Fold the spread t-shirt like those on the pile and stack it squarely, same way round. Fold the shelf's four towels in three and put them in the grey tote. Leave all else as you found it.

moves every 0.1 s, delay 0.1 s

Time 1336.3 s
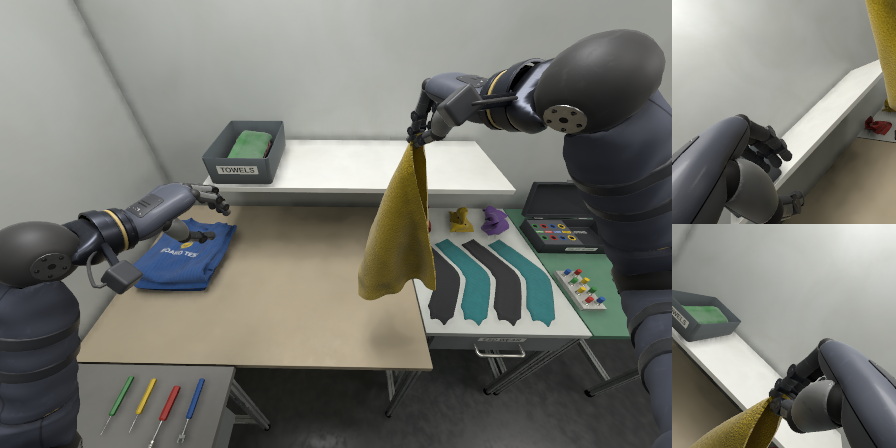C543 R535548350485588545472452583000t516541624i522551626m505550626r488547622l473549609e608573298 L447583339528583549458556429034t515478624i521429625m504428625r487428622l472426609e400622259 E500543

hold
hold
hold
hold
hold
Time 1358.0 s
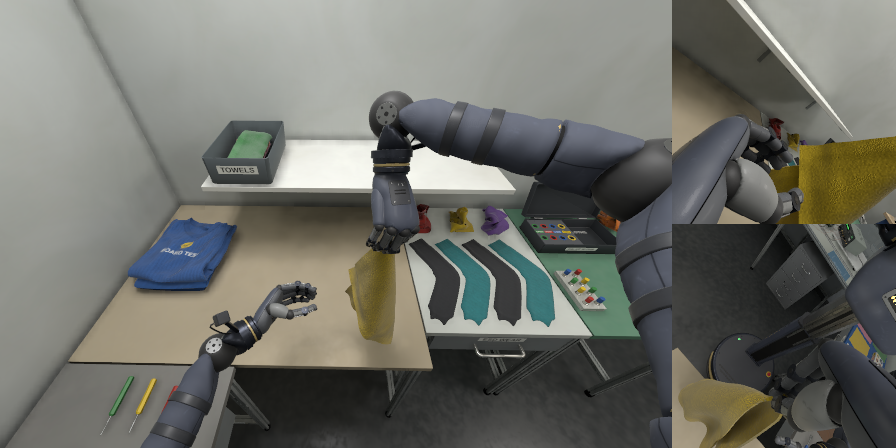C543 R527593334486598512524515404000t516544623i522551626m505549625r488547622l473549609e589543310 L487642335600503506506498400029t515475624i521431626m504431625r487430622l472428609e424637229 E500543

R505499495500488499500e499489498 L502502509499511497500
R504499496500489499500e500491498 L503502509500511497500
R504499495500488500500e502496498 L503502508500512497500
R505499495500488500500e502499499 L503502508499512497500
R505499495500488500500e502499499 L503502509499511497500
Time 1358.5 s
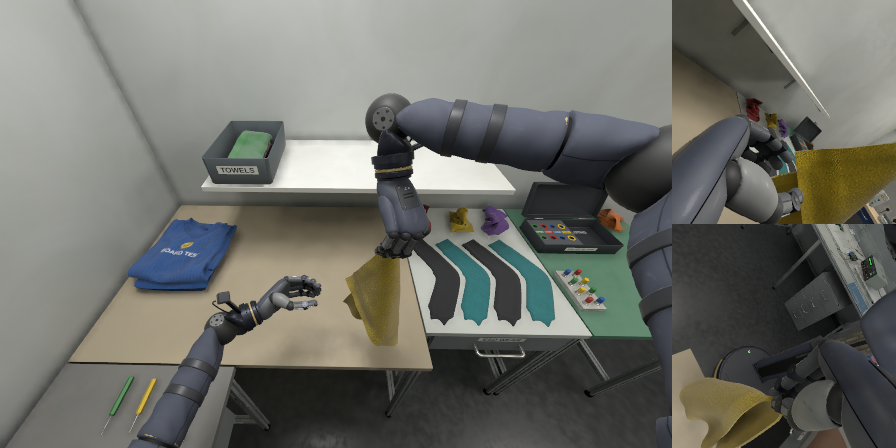C543 R529593332485598509543515411000t516544623i522551626m505549625r488547622l473549609e589539309 L488643338599498486486498401029t515475624i521431626m504431625r487430622l472428609e424636243 E500543

R504499495500488500500e501498499 L503501509499511497500
R505499495500489500500e502493497 L503502508500512497500
R505499495500489500500e501488496 L504502508500512497500
R504499495500488500500e501490497 L504501509499511497500
R504499495500488500500e500496499 L504502508499511497500
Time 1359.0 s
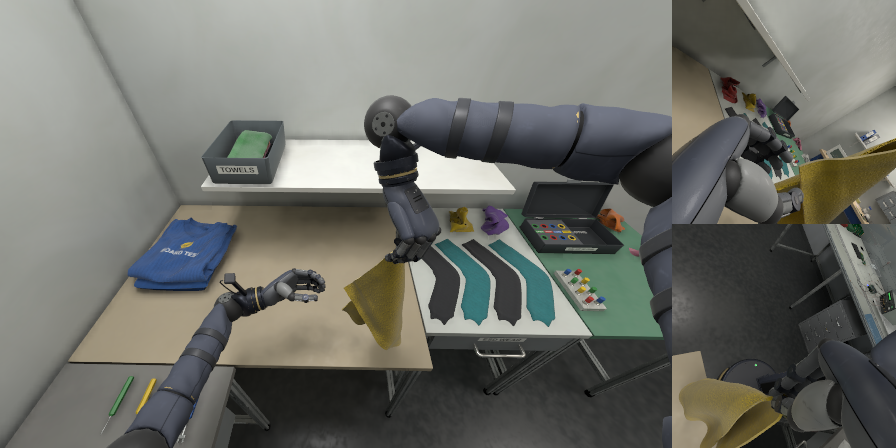C543 R532592329483598505563515423000t516544623i522551626m505549625r488547622l473549609e590535307 L490644342592491463462498407029t515475624i521431626m504431625r487430622l472428609e426633259 E500543

R505499495500488500500e501498499 L503502508500512497500
R505500496500489500500 L503502508500511498500
R504500496500491500500 L503501507500509498500
R502500497500493500500 L502501504500507498500
R501499498500495500500 L501500503500504499500
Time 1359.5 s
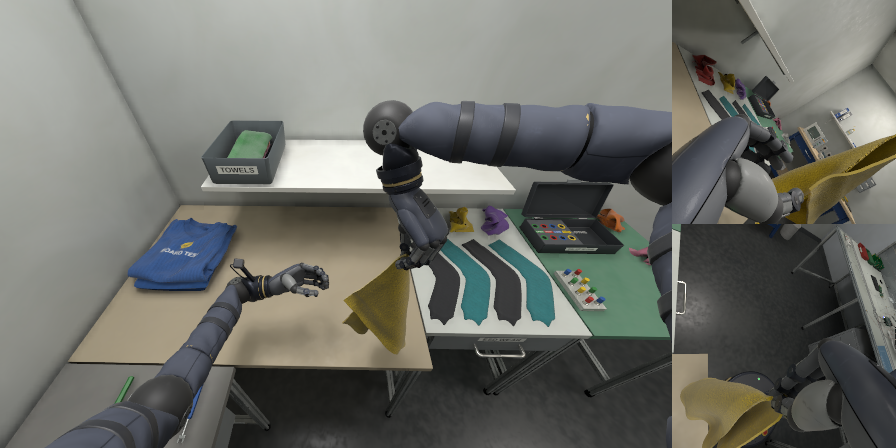C543 R534592326482598502576515436000t516544623i522552626m505549625r488547622l473549609e591534306 L491644345584486447446500416029t515475624i521431626m504431625r487430622l472428609e431627276 E500543

L501500501500502500500
hold
R500500499
hold
hold
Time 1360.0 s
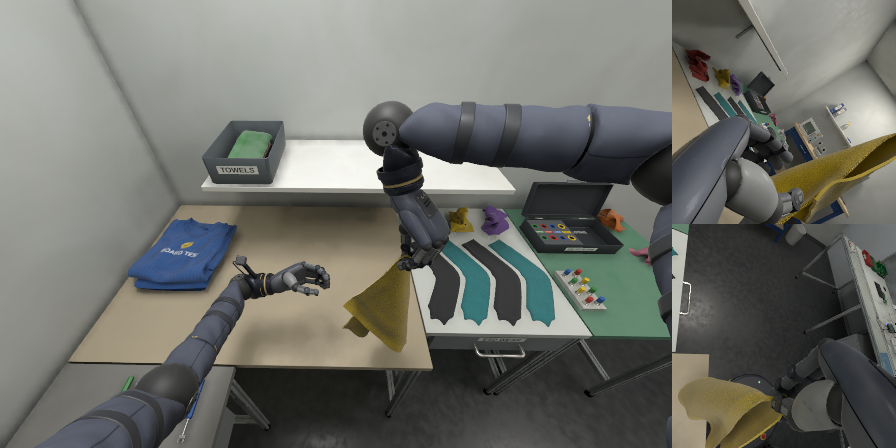C543 R535592326482598501578515439000t516544623i522552626m505549625r488547622l473549609e591535306 L492644346581485443443500418029t515475624i521431626m504431625r487430622l472428609e433625281 E500543

hold
hold
hold
hold
hold
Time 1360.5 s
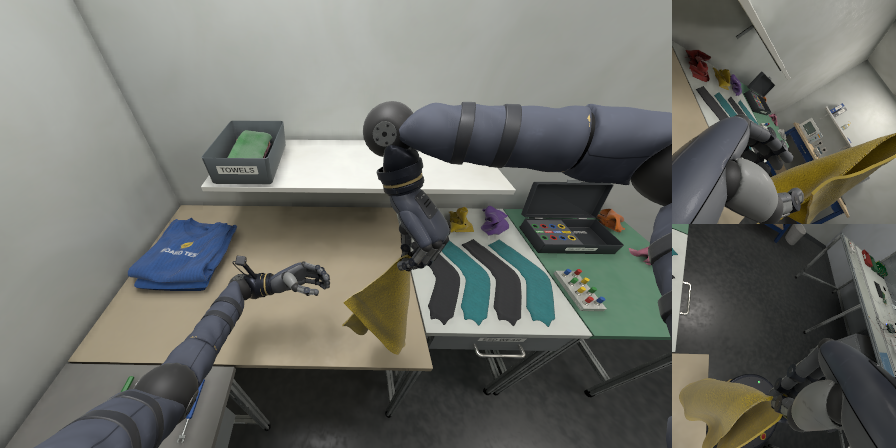C543 R535592326482598501578515439000t516544623i522552626m505549625r488547622l473549609e591535306 L492645346581485443443500418029t515475624i521431626m504431625r487430622l472428609e432625281 E500543

hold
hold
hold
hold
hold
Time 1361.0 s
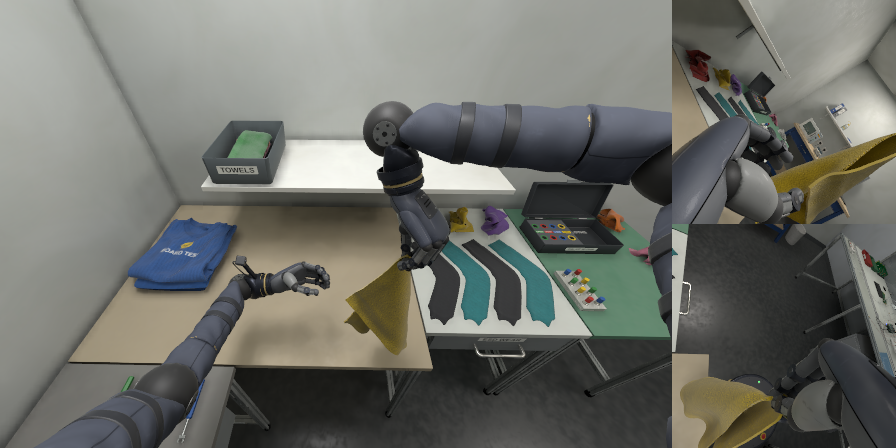C543 R535592326482598501578515439000t516544623i522552626m505549625r488547622l473549609e591535306 L492645346581485443443500418029t515475624i521431626m504431625r487430622l472428609e432625281 E500543

hold
hold
hold
hold
hold
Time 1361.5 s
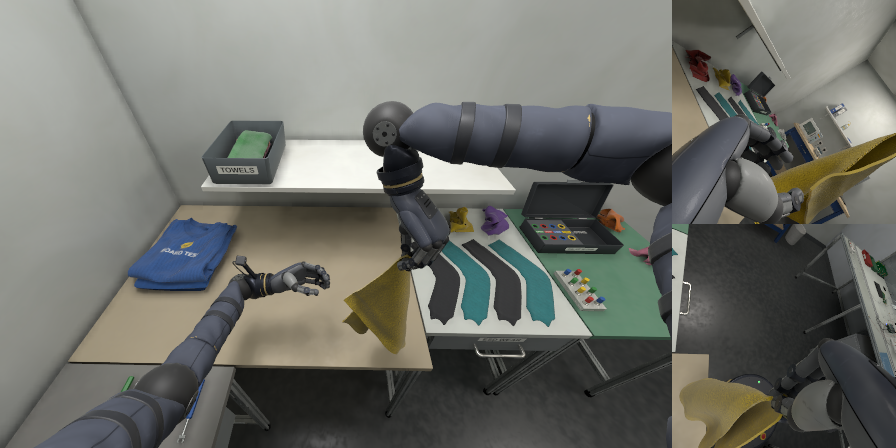C543 R535592326482598501578515439000t516544623i522552626m505549625r488547622l473549609e591535306 L492645346581485443443500418029t515475624i521431626m504431625r487430622l472428609e432625281 E500543

hold
hold
hold
hold
hold
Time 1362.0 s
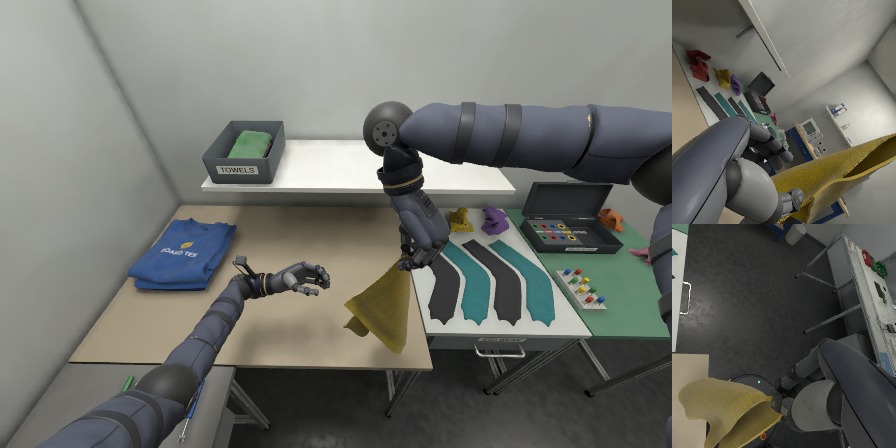C543 R535592326482598501578515439000t516544623i522552626m505549625r488547622l473549609e591535306 L492645346581485443443500418029t515475624i521431626m504431625r487430622l472428609e432625281 E500543

hold
hold
hold
hold
hold
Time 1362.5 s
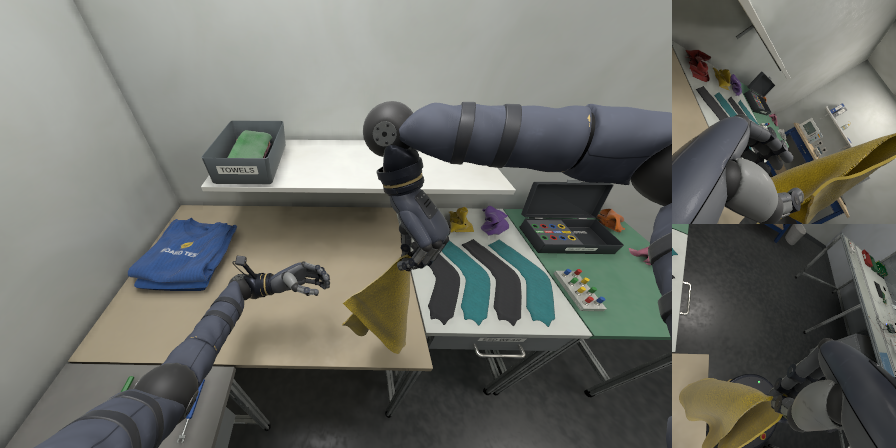C543 R535592326482598501578515439000t516544623i522552626m505549625r488547622l473549609e591535306 L492645346581485443443500418029t515475624i521431626m504431625r487430622l472428609e432625281 E500543

hold
hold
hold
hold
hold
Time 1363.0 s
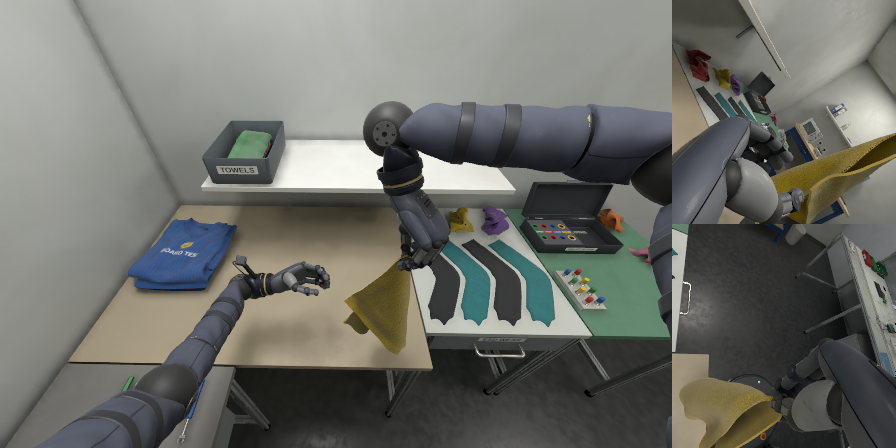C543 R535592326482598501578515439000t516544623i522552626m505549625r488547622l473549609e591535306 L492645346581485443443500418029t515475624i521431626m504431625r487430622l472428609e432625281 E500543

hold
hold
L503500497498500500500t500499500i500501500r500501500l500501500
L506501494496500501500t500495499i500503499m500502499
L511502490494499502500t499500500i500501500m500501500
L515503487492499503500t499500500
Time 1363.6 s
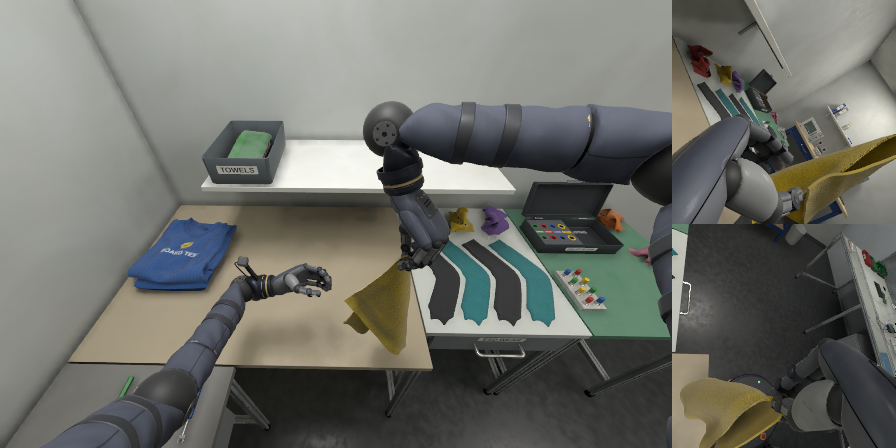C543 R535592326482598501578515439000t516544623i522552626m505549625r488547622l473549609e591535306 L493645344581484444443496418026t515473624i521433625m504432625r487431622l472429609e432626279 E500543

L517503485491499503500
L516503486491499503500
L513502489493500502500
L508501493496500501500
L504500497
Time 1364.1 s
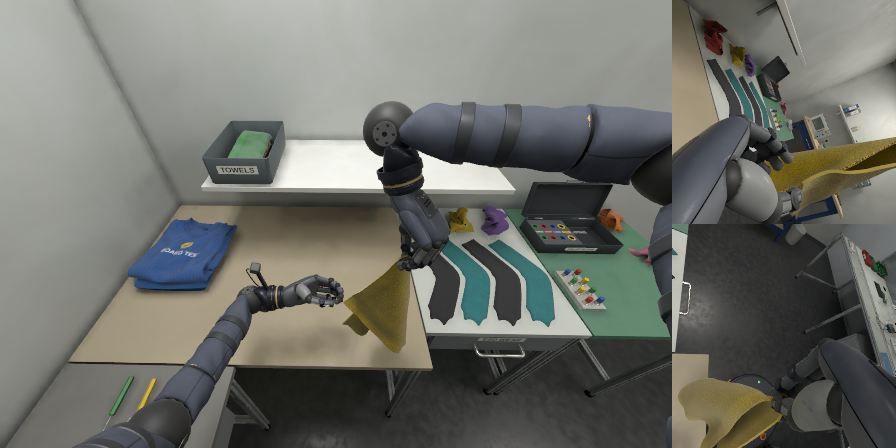C543 R535592326482598501578515439000t516544623i522552626m505549625r488547622l473549609e591535307 L501646338583480448444482419027t515474624i521432626m504432625r487431622l472429609e432631269 E500543

hold
hold
hold
L500500500
hold
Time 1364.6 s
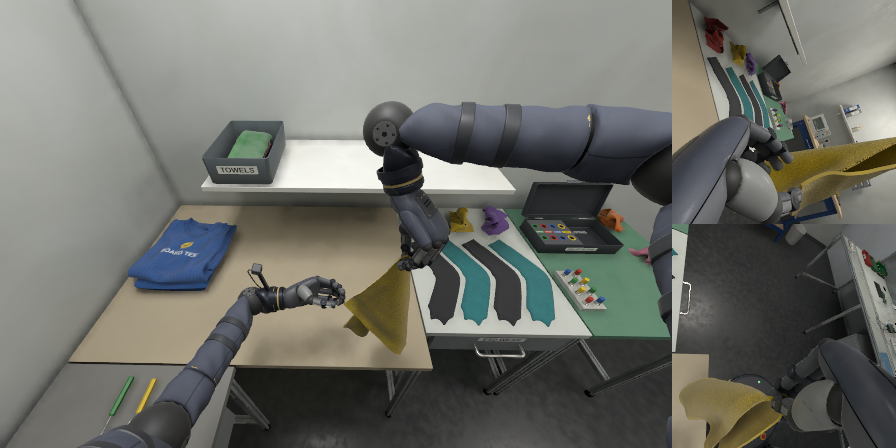C543 R535592326482598501578515439000t516544623i522552626m505549625r488547622l473549609e591535306 L502646337583480448445481419027t515474624i521432626m504432625r487431622l472429609e432632268 E500543

hold
hold
hold
hold
hold
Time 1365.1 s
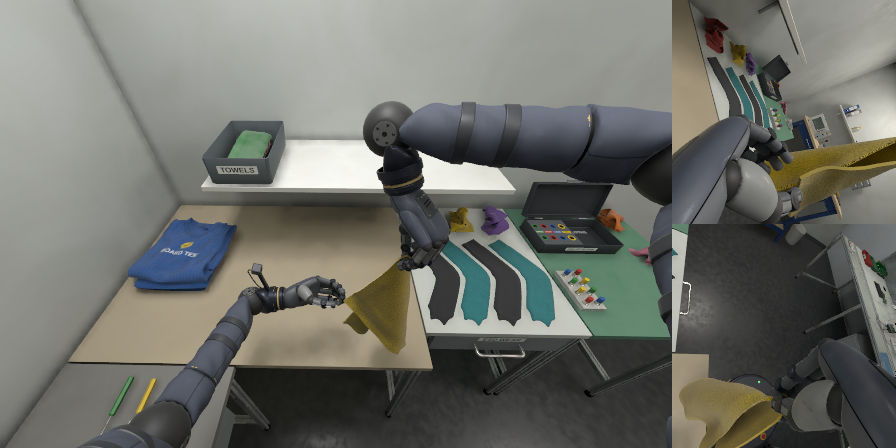C543 R535592326482598501578515439000t516544623i522552626m505549625r488547622l473549609e591535306 L502646338583480448445481419027t515474624i521432626m504432625r487431622l472429609e432632268 E500543

hold
hold
hold
hold
hold
hold
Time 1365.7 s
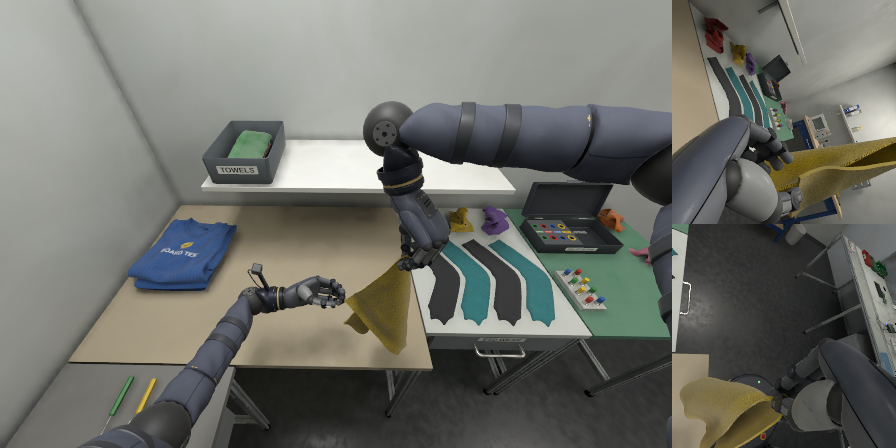C543 R535592326482598501578515439000t516544623i522552626m505549625r488547622l473549609e591535306 L502646338583480448445481419027t515474624i521432626m504432625r487431622l472429609e432632268 E500543

hold
hold
hold
hold
hold
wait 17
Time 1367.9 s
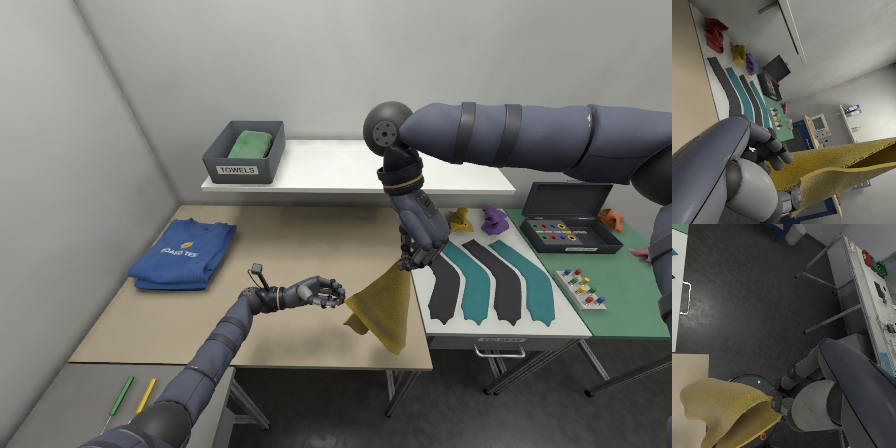C543 R535592326482598501578515439000t516544623i522552626m505549625r488547622l473549609e591535306 L502646338583480448445481419027t515474624i521432626m504432625r487431622l472429609e432632268 E500543

hold
hold
hold
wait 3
L505499497
L509497495
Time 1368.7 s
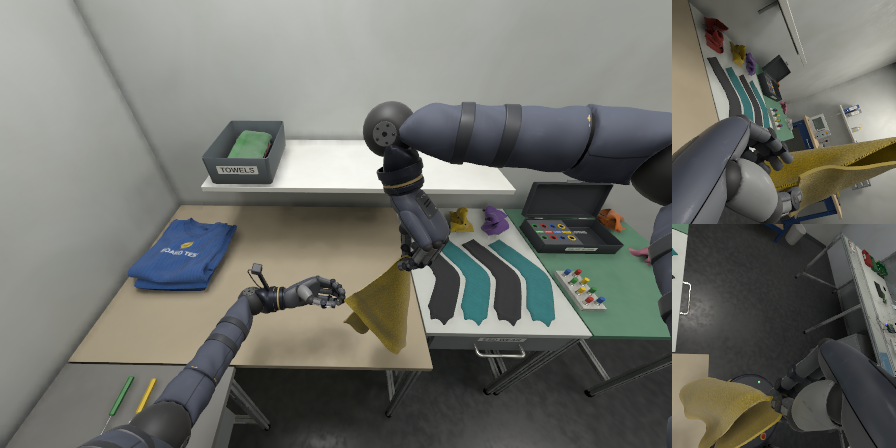C543 R535592326482598501578515439000t516544623i522552626m505549625r488547622l473549609e591535306 L502646338583480448445481419027t515474624i521432626m504432625r487431622l472429609e432632268 E500543

L511497494
L511497494
L511497494
L511497494
L510497495
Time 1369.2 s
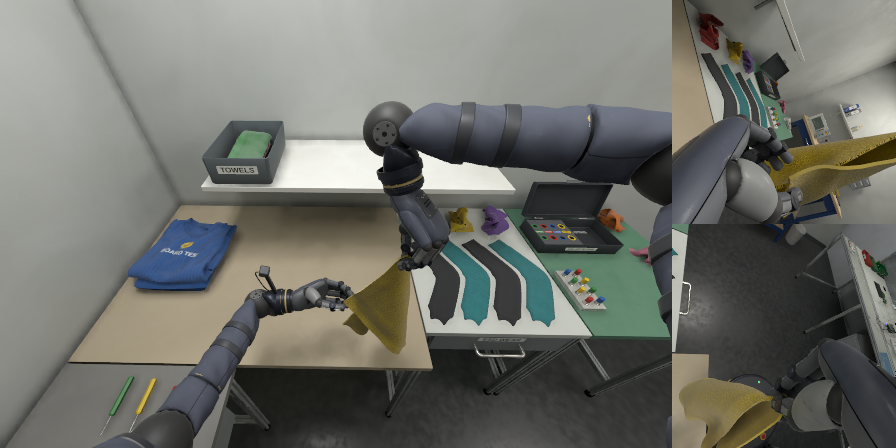C543 R534592326482598501578515439000t516544623i522552626m505549625r488547622l473549609e591535306 L508645334583480448445481419027t515474624i521432626m504432625r487431622l472429609e433633265 E500543

L510497495
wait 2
L500500500
hold
Lt500497500i500505500m500504500r500504500l500505500
Lt500496500i500506500m500505500r500505500
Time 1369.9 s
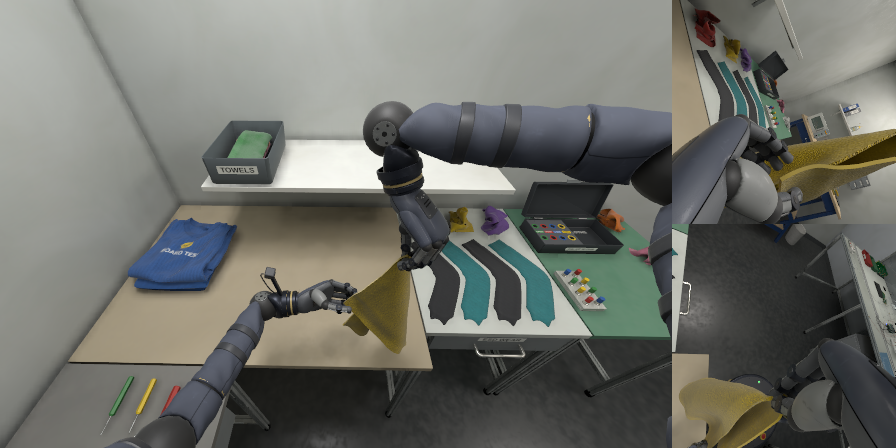C543 R535592326482598501578515439000t516544623i522552626m505549625r488547622l473549609e591535306 L511644333583480448445481419027t515474624i521432626m504432625r487431622l472429609e435634264 E500543

Li500506500m500505500r500505500l501505500
Lt500496500i500506500m500505500r500505500l501505500
Lt500497500i500506500m500505500r500505500l500505500
Lt500497500i500506500m500505500r500505500l500505500
Lt500496501i500506500m500505500r500505500l500505500
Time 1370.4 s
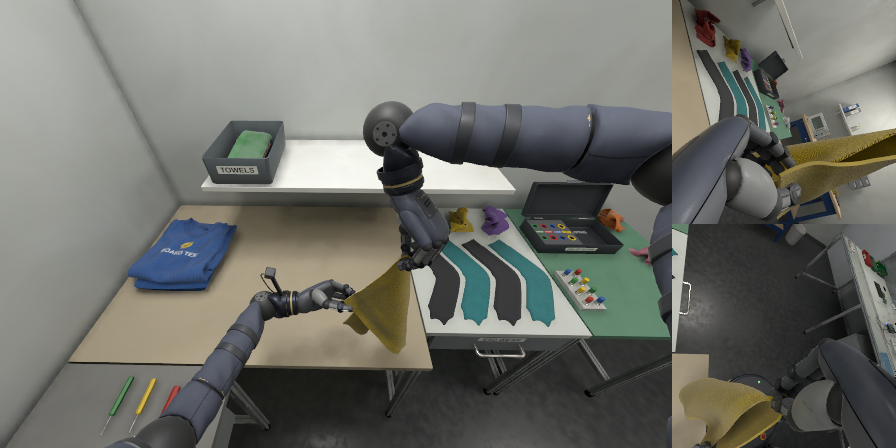C543 R534592326482598501578515439000t516544623i522552626m505549625r488547622l473549609e591535306 L511644333583480448445481419016t515470624i521440626m504438626r487438622l473436609e435634264 E500543

Li500506500m500505500r500505500l500505500
Lt500495500i500507500m500505500r500505500l500505500
Lt500493500i500507499m500506500r500506500l500505500
Lt500493499i500506498m500506499r500506500l500505500
Lt500492499m500506499r500506500l500505500
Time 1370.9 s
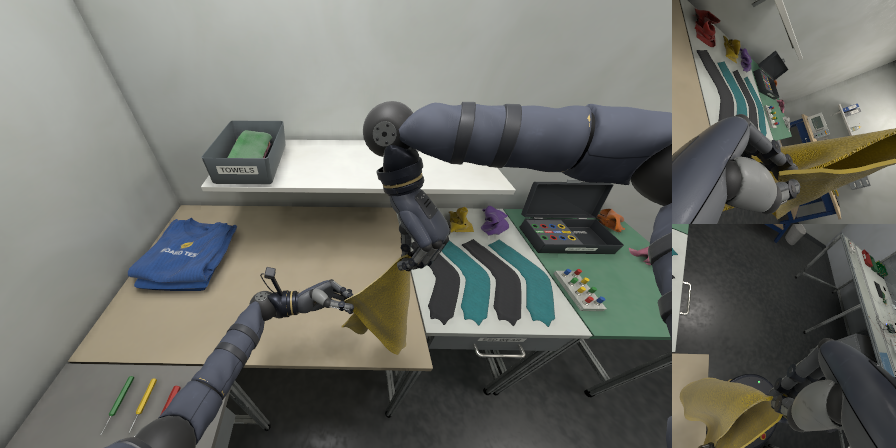C543 R535592326482598501578515439000t516544623i522552626m505549625r488547622l473549609e591535306 L511644333583480448445481419003t515465625i521448626m504447626r487446622l472444609e435634264 E500543

Lt501489497i499507498m500502499r500505500l500505500
Lt502476491i498514495m500505497
Lt504464483i497521490m501509494
Lt505461480i497523489m501510494
hold
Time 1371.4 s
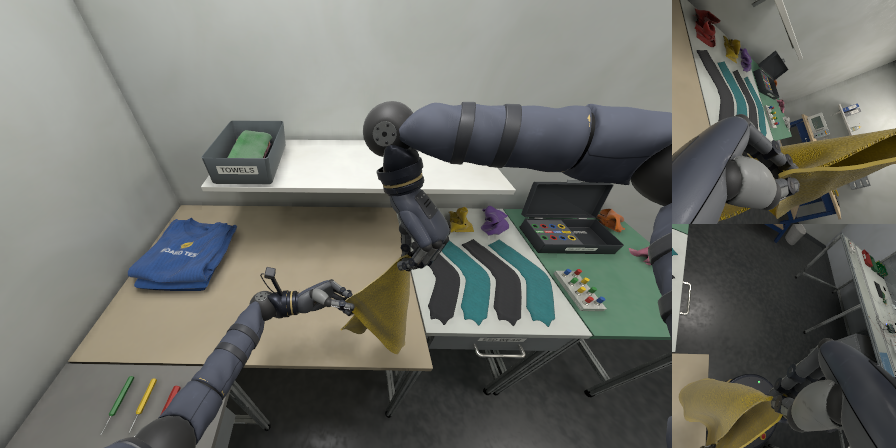C543 R535592326482598501578515439000t516544623i522552626m505549625r488547622l473549609e591535306 L511644333583480448445481419000t515463625i521448626m504449625r487453622l472451609e435634264 E500543

hold
hold
hold
hold
hold
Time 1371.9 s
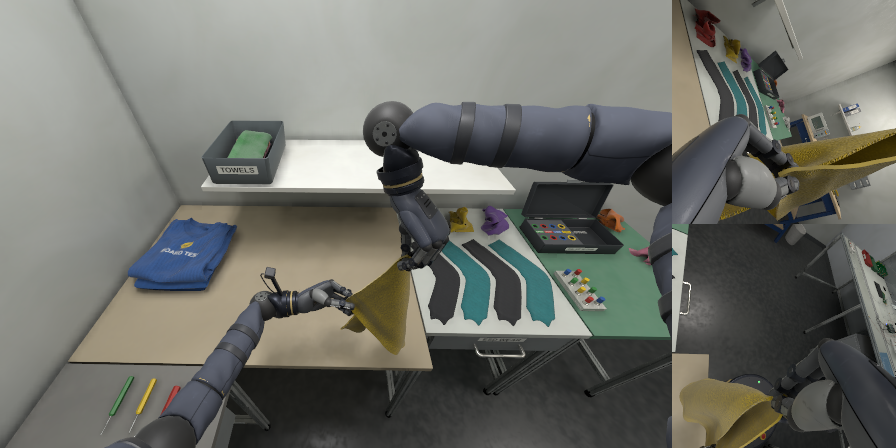C543 R535592326482598501578515439000t516544623i522552626m505549625r488547622l473549609e591535306 L511644333583480448445481419000t515462625i522447626m505449625r487453622l472451609e435634264 E500543

hold
hold
hold
R499501500500502500500 L497499500501499502500
R498502501499504501500 L493498499502499504500
R496505501498507502500 L489497499504498506500
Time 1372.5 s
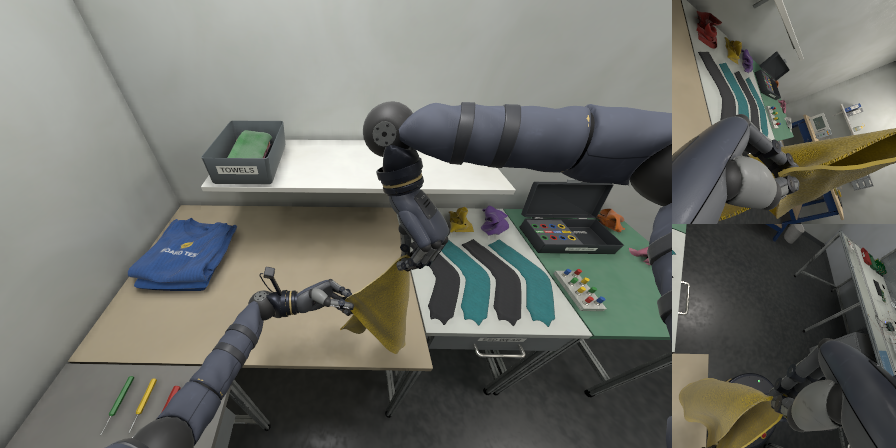C543 R534592326482598501577515438000t516544623i522552626m505549625r488547622l473549609e591535306 L510644333584482448446481418000t515462625i522447626m505449625r487453622l472451609e434634263 E500543

R495507501498509502500 L485495498506497508500
R495509501498512503500 L482493498508496510500e473497490
R494511501497513504500 L480493497509495512500
R495511501497514504500 L481492496509495512500
R495511500497514504500e504507500 L482491495509495511500
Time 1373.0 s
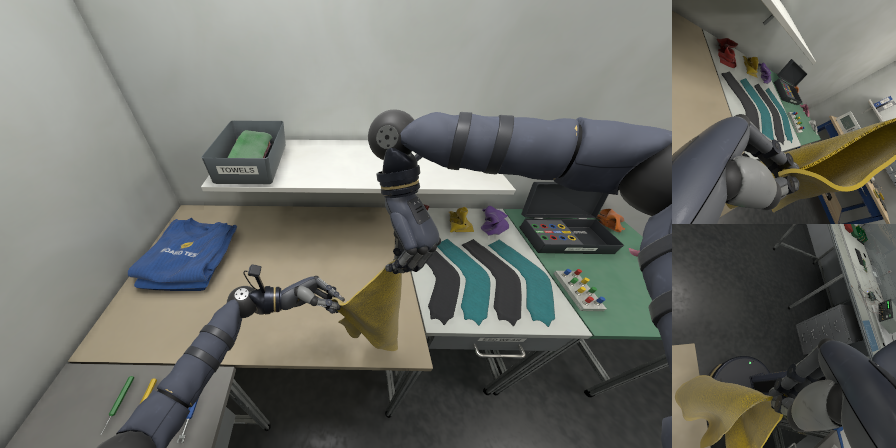C543 R532596327477597501564515425000t516544623i522552626m505549625r488547622l473549609e592539307 L503642332588502453454483413000t515462625i522447626m505449625r487453622l472451609e422633259 E500543

R496512500497514504500 L482491495509496511500
R497513499497513505500 L483491494510496512500
R497514498497513506500 L484491493510496512500
R497514496497514507500 L484489493509495512500
R497515495497514507500 L484489492509495512500
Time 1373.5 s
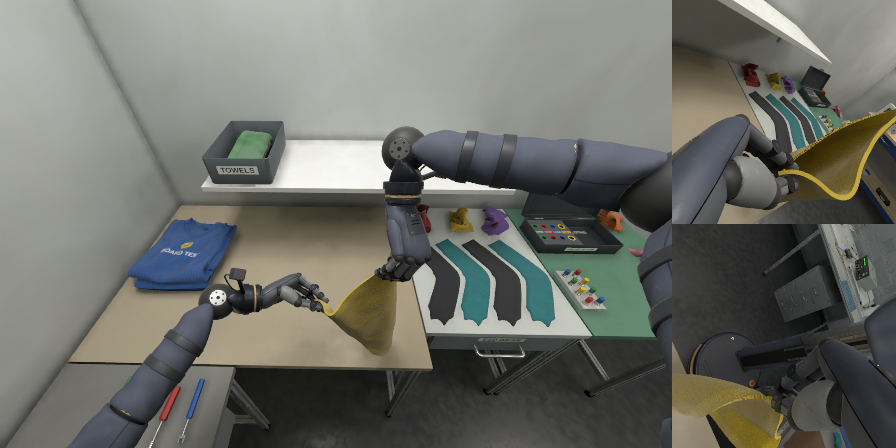C543 R529604326468595502539515409000t516544623i522552626m505549625r488547622l473549609e596544307 L492638329588532465466491407000t515462625i522447626m505449625r487453622l472451609e409629252 E500543

R497515495497513506500e513511494 L485488491509496512500
R498515494497513506500e515510492 L487488490509496511500
R498515493497513506500e516512491 L487489490509495511500
R499515492498511507500e515513491 L488489489509495512500
R500514491498508507500e514512491 L490489489509496512500
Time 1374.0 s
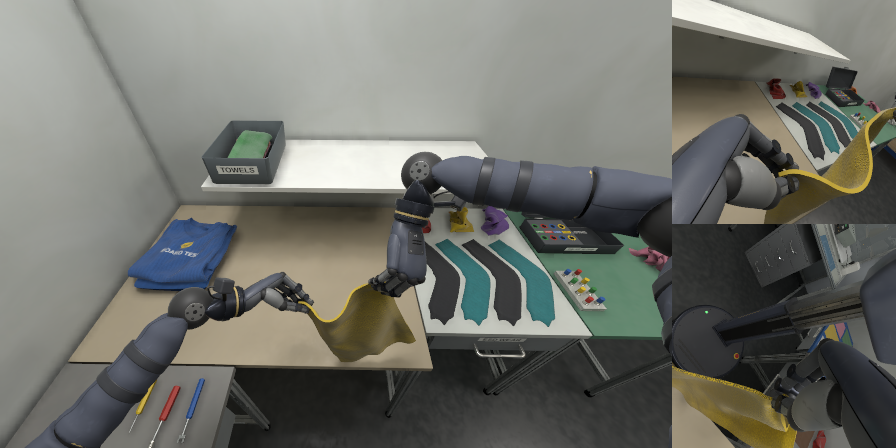C543 R527612323459591506514513402000t516544623i522552626m505549625r488547622l473549609e603551303 L484632325581556480476501403000t515462625i522447626m505449625r487453622l472451609e397623246 E500543

R501514489498507506500 L490490488509496512500
R500514487498507506500 L490490487509496512500
R500514485498507506500 L491489486509496512500i496524489
R500513484498506506500 L492490485509495512500
R500512484498506506500 L494491486508496510500
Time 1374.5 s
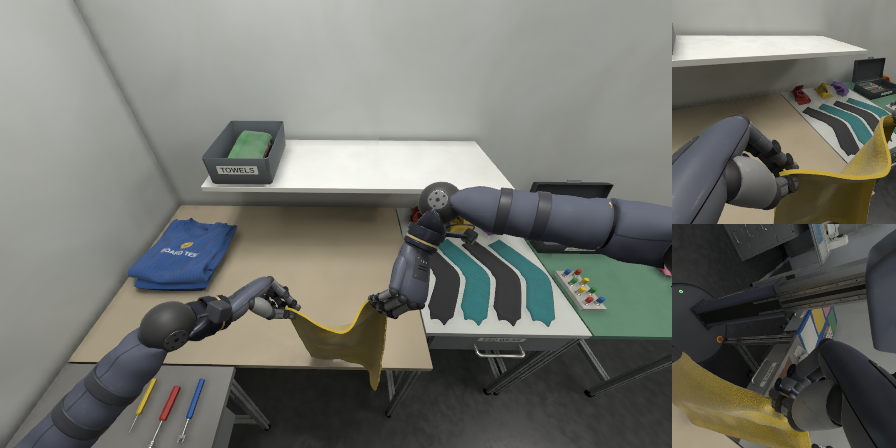C543 R527620317449586509499510401000t516545623i522552626m505549625r488547622l473549609e611558297 L478628319567575498483513402000t515462625i522447626m505449625r487453622l472451609e392620238 E500543

R500511485499505505500 L495492488507497509500
R501508489499504504500 L496494491506497507500m500510495
R500505493 L497496494504498505500
R500503497500501501500 L498498497
R500501499
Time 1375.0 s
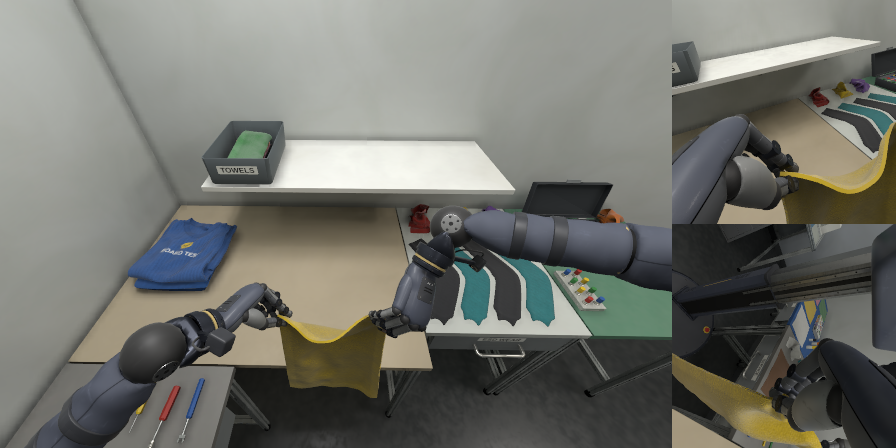C543 R526624311444582512491508401000t516545623i522552626m505549625r488547622l473549609e617562292 L475625314556582510486521403000t515462625i522447626m506450625r487453622l472451609e392620232 E500543

L500500500
hold
hold
hold
hold
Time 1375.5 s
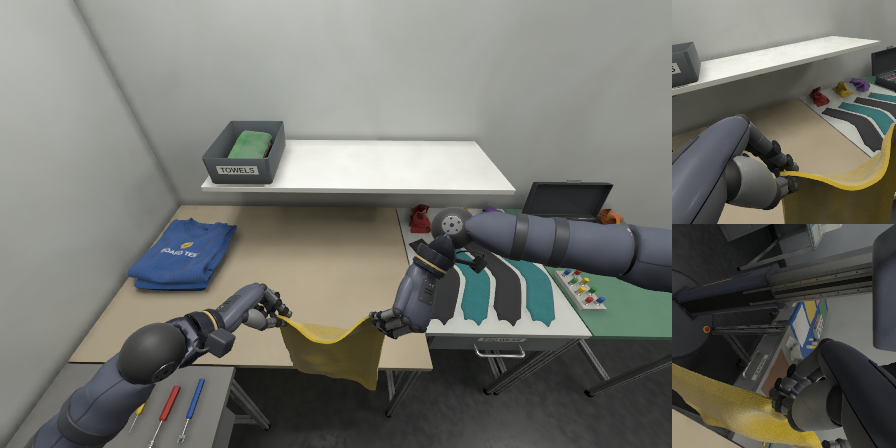C543 R526624311444582512491508401000t516545623i522552626m505549625r488547622l473549609e617563291 L475625314556582510486521403000t515462625i522447626m506450625r487453622l472451609e392620232 E500543

hold
hold
hold
hold
hold
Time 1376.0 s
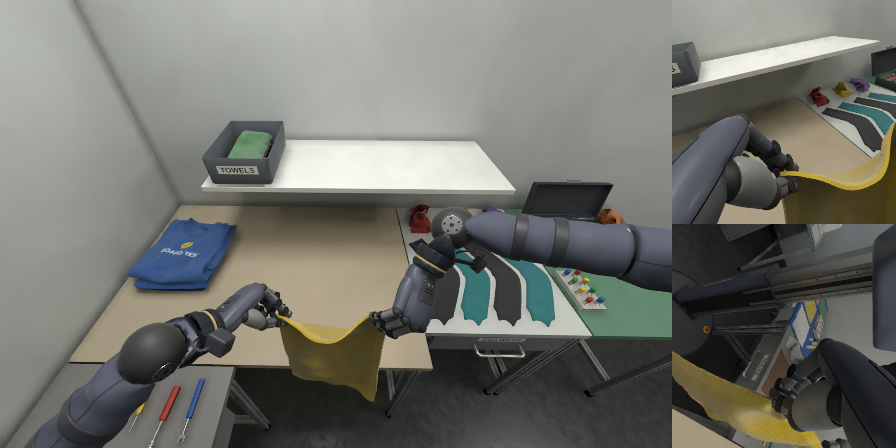C543 R526624311444582512491508401000t516545623i522552626m505549625r488547622l473549609e617563291 L475625314556582510485521403000t515462625i522447626m506450625r487453622l472451609e392620232 E500543

hold
hold
hold
hold
hold
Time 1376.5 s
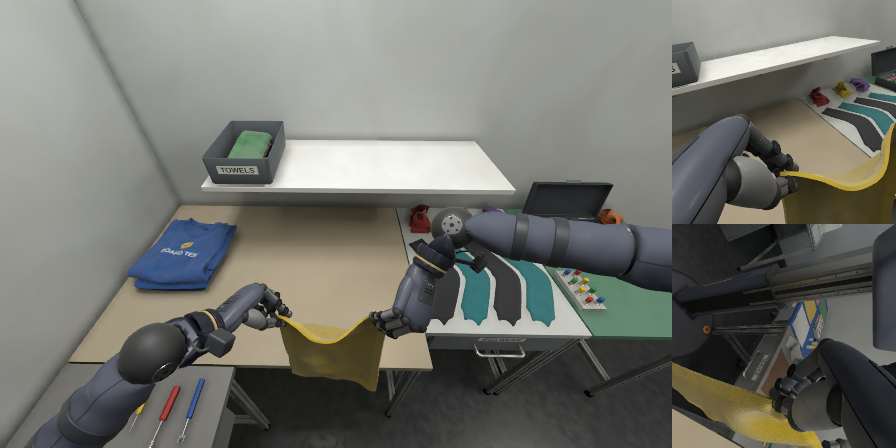C543 R526624311444582512491508401000t516545623i522552626m505549625r488547622l473549609e617563291 L475625314556582510485521403000t515462625i522447626m506450625r487453622l472451609e392620232 E500543

hold
hold
hold
hold
hold
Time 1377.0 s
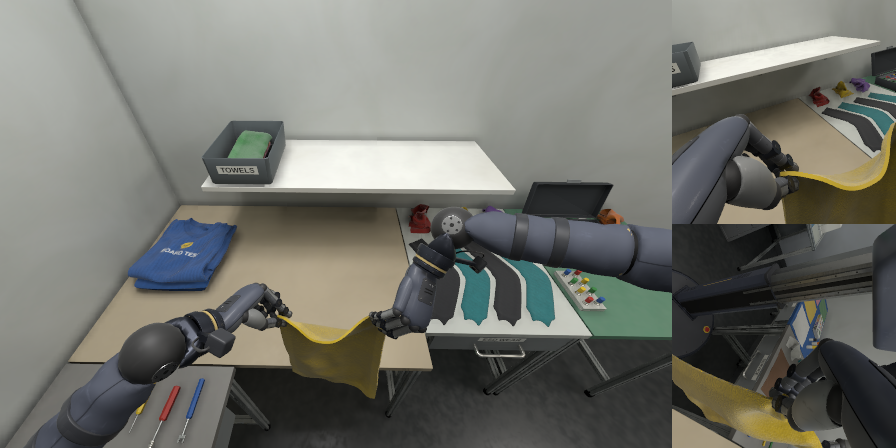C543 R526624311444582512491508401000t516545623i522552626m505549625r488547622l473549609e617563291 L475625314556582510485521403000t515462625i522447626m506450625r487453622l472451609e392620232 E500543

hold
hold
hold
hold
hold
